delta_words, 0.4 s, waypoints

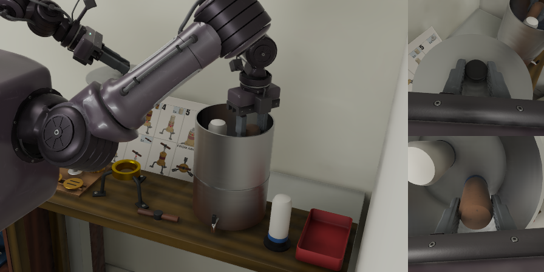R 126 543 1050, 0 100 0, 86 0 51, 42. L -178 439 1203, 82 56 11, 14 0 -99, 29. Base. Camera 751, 2 46 89, 100 -4 0

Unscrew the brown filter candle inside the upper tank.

R left 1 ccw 50 close 11 L up 1 tipaway 0 close 29 B500500500
